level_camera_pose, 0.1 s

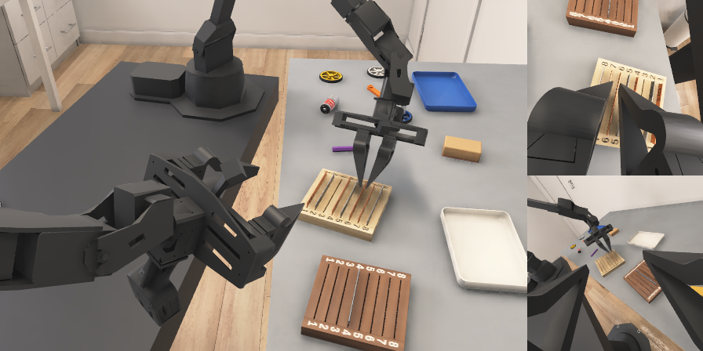R 6 318 389, 67 31 67, 67 13 -73, 66. L 165 496 638, -25 80 -55, -91 0 41, 8. Camera 568, 0 60 80, 100 0 0
R502580347567531567567513427066 L541624410475580445409500541008

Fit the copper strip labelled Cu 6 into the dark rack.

R502580347567532567567513427066 L543626415475580445409500542008
